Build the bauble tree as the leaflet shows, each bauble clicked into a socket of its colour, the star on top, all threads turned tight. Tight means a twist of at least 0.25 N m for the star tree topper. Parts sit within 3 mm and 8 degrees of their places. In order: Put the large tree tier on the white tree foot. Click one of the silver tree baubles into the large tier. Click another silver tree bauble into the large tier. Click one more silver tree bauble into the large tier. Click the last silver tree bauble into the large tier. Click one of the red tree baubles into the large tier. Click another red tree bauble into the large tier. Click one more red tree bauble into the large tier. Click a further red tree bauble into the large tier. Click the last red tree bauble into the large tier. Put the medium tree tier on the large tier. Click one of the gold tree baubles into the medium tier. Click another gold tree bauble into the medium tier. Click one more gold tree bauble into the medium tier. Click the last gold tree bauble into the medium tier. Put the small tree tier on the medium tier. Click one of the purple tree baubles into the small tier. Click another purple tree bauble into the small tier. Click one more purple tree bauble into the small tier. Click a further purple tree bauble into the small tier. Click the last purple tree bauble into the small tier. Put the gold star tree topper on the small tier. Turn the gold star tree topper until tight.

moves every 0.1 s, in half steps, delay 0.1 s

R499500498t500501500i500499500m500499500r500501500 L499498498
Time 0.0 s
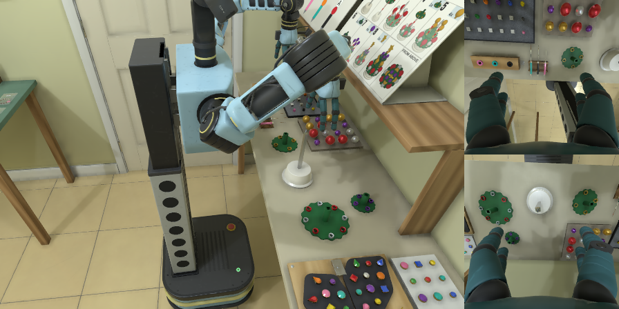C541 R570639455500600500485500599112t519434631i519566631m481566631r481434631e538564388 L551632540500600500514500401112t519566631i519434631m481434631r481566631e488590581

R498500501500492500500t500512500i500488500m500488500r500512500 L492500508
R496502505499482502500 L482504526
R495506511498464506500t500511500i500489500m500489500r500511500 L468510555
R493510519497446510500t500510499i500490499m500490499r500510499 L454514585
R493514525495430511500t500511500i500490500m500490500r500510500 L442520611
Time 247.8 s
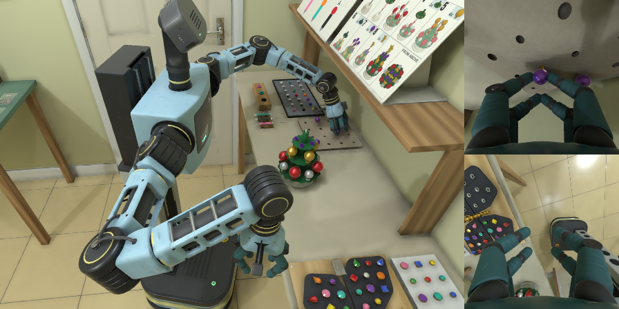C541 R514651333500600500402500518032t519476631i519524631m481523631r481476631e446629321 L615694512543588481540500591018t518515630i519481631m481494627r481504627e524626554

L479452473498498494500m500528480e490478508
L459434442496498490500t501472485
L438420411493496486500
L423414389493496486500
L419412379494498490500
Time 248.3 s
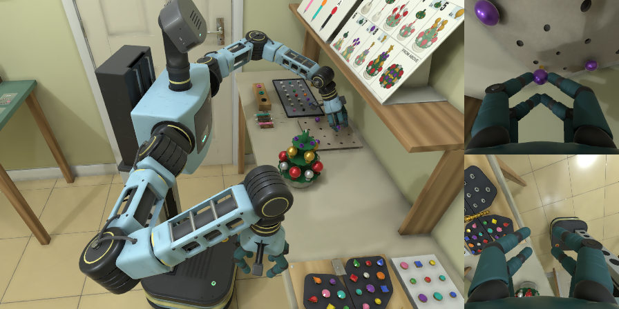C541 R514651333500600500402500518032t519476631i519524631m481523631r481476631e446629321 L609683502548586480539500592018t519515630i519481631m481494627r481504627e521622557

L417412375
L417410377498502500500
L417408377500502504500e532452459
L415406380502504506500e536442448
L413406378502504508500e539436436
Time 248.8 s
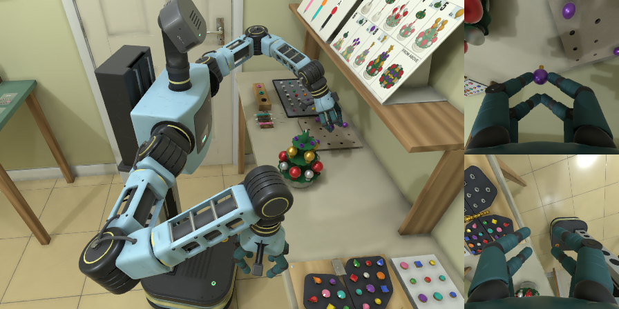C541 R514651333500600500402500518032t519476631i519524631m481523631r481476631e446629321 L594667480550584479538500592018t519515630i519481631m481494627r481504627e523616555

L411410380504506510500e539436428
L409414382504506510500e537438420
L415426394504508510500e529442425
L426440411502508508500
L443456434502508506500
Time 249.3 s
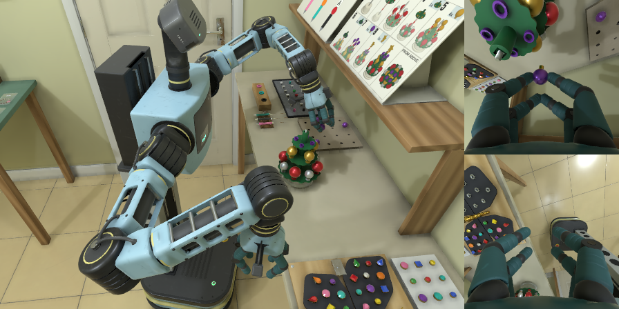C541 R514651333500600500402500518032t519476631i519524631m481523631r481476631e446629321 L575648455545587480542499591018t519515630i519481631m481494627r481504627e530603541

L458470456
L475484477500504504500
Lt499473485i501544471
hold
hold
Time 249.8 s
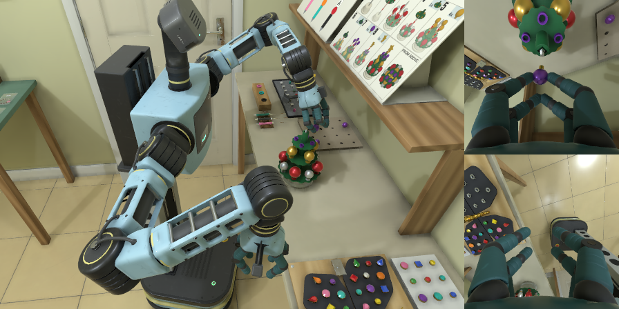C541 R514651333500600500402500518032t519476631i519524631m481523631r481476631e446629321 L569643447542588480544500590018t519515630i519481631m481494627r481504627e532598534

hold
hold
hold
L500520504494500504500
L502538508490500510500
L502550508489500513500
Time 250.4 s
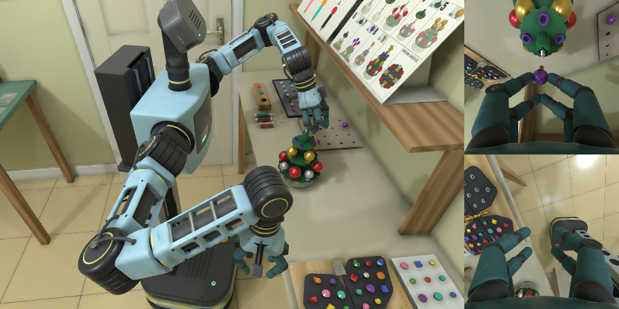C541 R514651333500600500402500518032t519476631i519524631m481523631r481476631e446629321 L569644447541589479545501590018t518515630i519481631m481494627r481504627e532599534

L502548508490500510500
L500540506494500506500
L500530504496500504500
L498522504
L498516502
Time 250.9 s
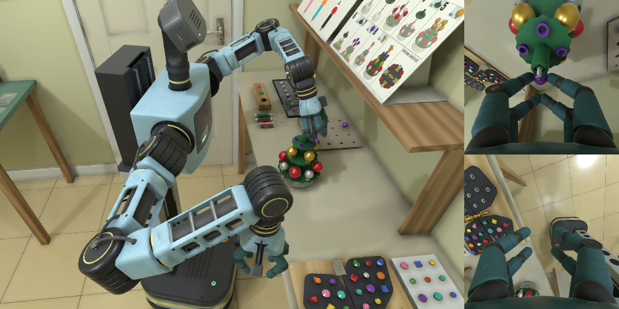C541 R514651333500600500402500518032t519476631i519524631m481523631r481476631e446629321 L569653448535590474544509589018t518515630i519481631m481494627r481504627e533604537

hold
hold
hold
L498500502
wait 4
L500502504
L500506504
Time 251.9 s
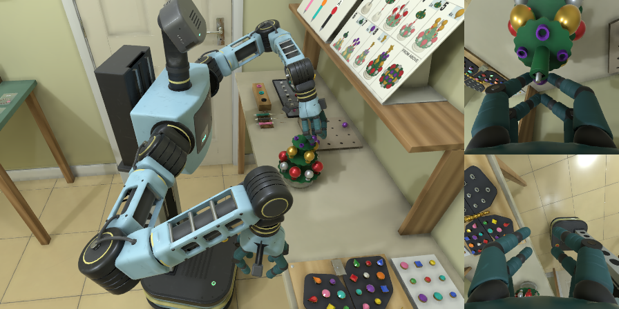C541 R514651333500600500402500518032t519476631i519524631m481523631r481476631e446629321 L569655448535590473544509589018t518515630i519481631m481494627r481504627e533605537

L502512502
L502516502
L502520500
L502520500
Lt501474487i501544471
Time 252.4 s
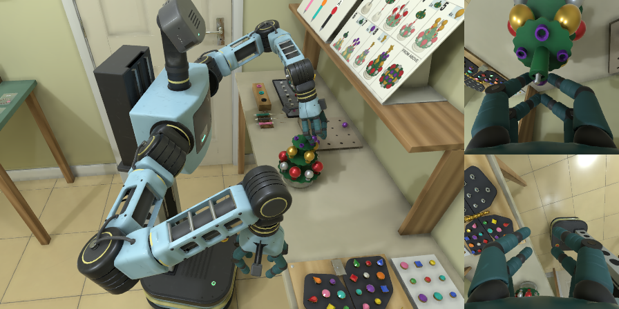C541 R514651333500600500402500518032t519476631i519524631m481523631r481476631e446628321 L570655448535590473544509589017t518515630i519481631m481494627r481504627e533606537

L500508502t501472485i500544472
L498498504
L498492504
L498488504
hold
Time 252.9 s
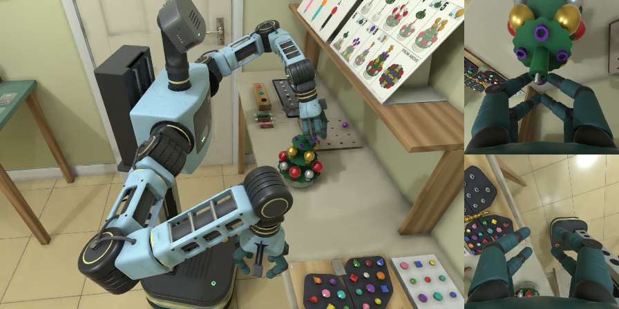C541 R514651333500600500402500518032t519476631i519524631m481523631r481476631e446628321 L570655448534590473544509589017t518514630i519481631m481494627r481504627e533606537

L496490502
hold
hold
hold
hold
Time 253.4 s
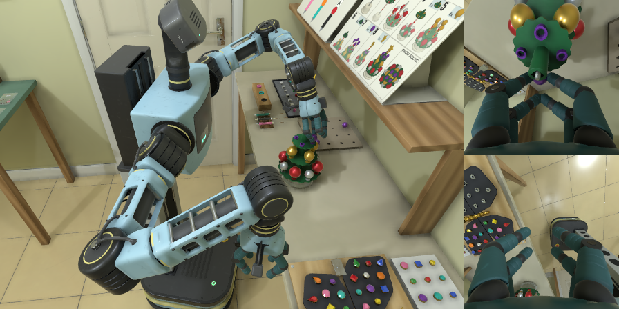C541 R514651333500600500402500518032t519476631i519524631m481523631r481476631e446629321 L570654448535590473544509589018t519514630i519481631m481494627r481504627e533605537

hold
L498502502t500485494i500525489m500515491r500485491
L498504502t500499500i500499500m500500501r500501500
L498506502t500502500i500498500m500498500r500502500
L498506502t500504500i500496500m500496500r500504500
Lt500508500i500494499m500490501r500511501
L498498502t500509500m500488502r500514502
L500480504t500505501i500499500m500488503r500513503
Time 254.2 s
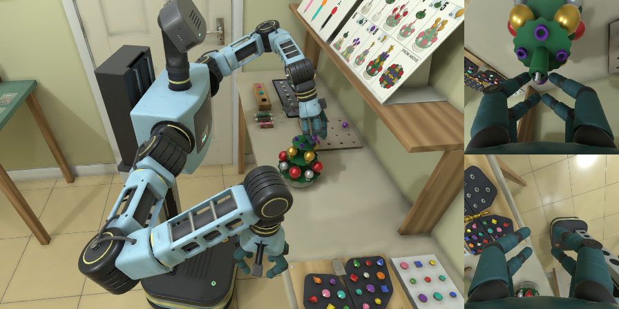C541 R514651333500600500402500518032t519476631i519524631m481523631r481476631e446629321 L570655448535590473544509589027t519519630i519476632m481490628r481509628e533606537

L505460512500498498500m500491502r500509502
L526454537498494492500r500506502e481488523
L551464566497490486500i500502500e474502543
L578494597495484480500m500498501e465520564
L593524616495482476500e461536572
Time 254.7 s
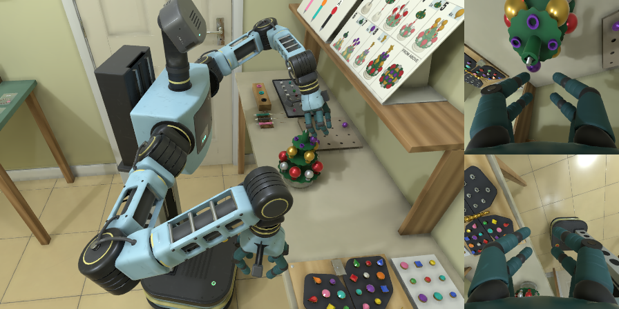C541 R514651333500600500402500518032t519476631i519524631m481523631r481476631e446629321 L573649452538589474542509590033t519524631i519475631m481477630r481523631e531604540

L597550624495482476500r500501500
L593566626497482476500
L589576626499484478500
L586582626499484480500
L584584627501486484500
